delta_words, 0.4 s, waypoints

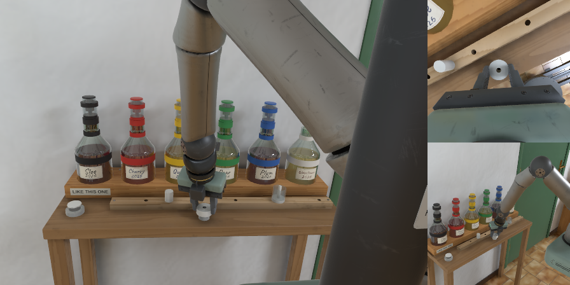R 2 451 712, 9 94 33, 96 0 -28, 39. Base. Camera 1228, 2 35 94, 100 -6 0

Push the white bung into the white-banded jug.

R right 98 up 122 away 41 ccw 6 close 10 B500500500
